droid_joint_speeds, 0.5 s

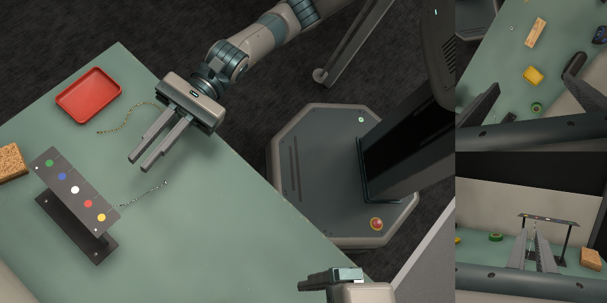R joints 34 1 -45 95 -151 27 -2, 688 222 954, 60 80 0, 80 -60 -1, 16. L joints -9 120 17 104 120 -89 21, 463 515 1133, 0 0 -100, 0 100 0, 128. Torso joints 653. Camera 636 469 1663, -13 -35 -93, -99 2 13

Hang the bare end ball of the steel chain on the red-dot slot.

done
